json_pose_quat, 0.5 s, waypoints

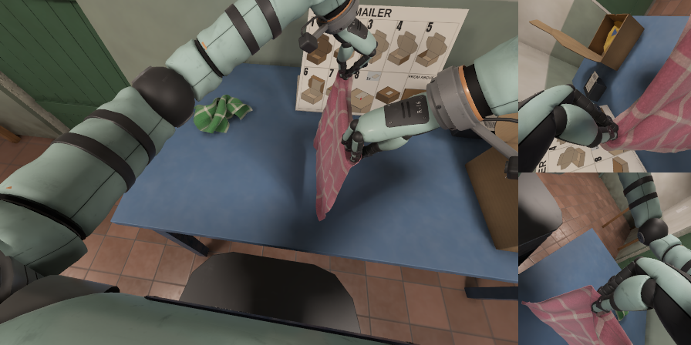R 328 -110 283, 14 0 -99, -1 100 0, 0, tips 11 35 106, 17 43 106, 2 42 107. L 547 -109 265, 21 -1 -98, -1 100 -1, 0, tips 11 -35 104, 17 -39 104, 4 -42 106. Base. Head 9 54. Camera 123 9 562, 48 9 -87, 15 -99 -2
{"right": {"position": [0.328, -0.110, 0.283], "rotation": [0.070, -0.005, 0.998, -0.001], "gripper": 0.000, "thumb": [0.011, 0.035, 0.106], "index": [0.017, 0.043, 0.106], "middle": [0.002, 0.042, 0.107]}, "left": {"position": [0.547, -0.109, 0.265], "rotation": [0.103, -0.003, 0.995, -0.004], "gripper": 0.000, "thumb": [0.011, -0.035, 0.104], "index": [0.017, -0.039, 0.104], "middle": [0.004, -0.042, 0.106]}, "base": [0.000, 0.000, 0.000], "head": [0.149, 0.948]}

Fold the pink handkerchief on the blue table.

{"right": {"position": [0.329, -0.114, 0.267], "rotation": [0.070, -0.005, 0.998, 0.000], "thumb": [0.014, 0.052, 0.100], "index": [0.016, 0.033, 0.102], "middle": [0.004, 0.035, 0.104]}, "left": {"position": [0.546, -0.112, 0.248], "rotation": [0.103, -0.005, 0.995, -0.004], "thumb": [0.014, -0.050, 0.099], "index": [0.016, -0.032, 0.101], "middle": [0.004, -0.037, 0.103]}}
